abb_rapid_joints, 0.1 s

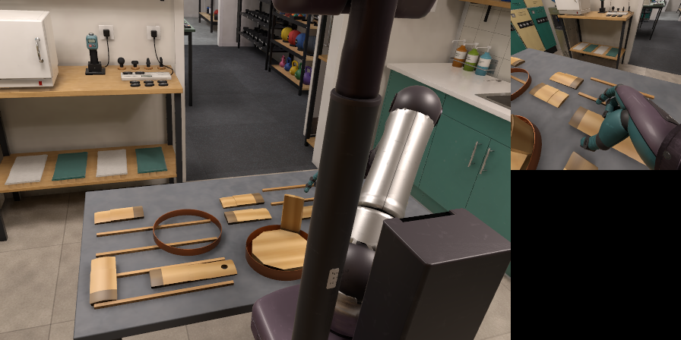R joints 47 48 12 85 50 58 -67, 548 -169 76, -12 60 -79, 99 17 -3, 50, tips 15 3 125, 15 91 125, 6 43 74, -10 40 66, -21 39 60. Torso joints 669. Base. Camera -414 386 729, 83 -30 -47, -30 -95 7
MoveAbsJ [46.8,47.9,12.0,85.4,50.5,57.7,-67.2], vmax, fine, tool0;
g_MoveTo 49.5;
Set_thumb [15.0,2.6,124.7];
Set_index [15.0,91.0,125.3];
Set_middle [6.3,43.4,74.3];
Set_ring [-9.7,39.9,65.9];
Set_little [-21.0,38.8,59.8];
Set_torso [669.4];
Set_base [0.0,0.0,0.0];

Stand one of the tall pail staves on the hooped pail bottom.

MoveAbsJ [48.0,47.9,12.4,88.8,55.6,49.0,-69.4], vmax, fine, tool0;
g_MoveTo 49.6;
Set_thumb [15.1,2.7,124.8];
Set_index [15.0,91.2,125.3];
Set_middle [6.3,43.4,74.4];
Set_ring [-9.8,39.9,65.6];
Set_little [-20.7,38.7,59.9];
Set_base [0.1,-0.2,0.0];
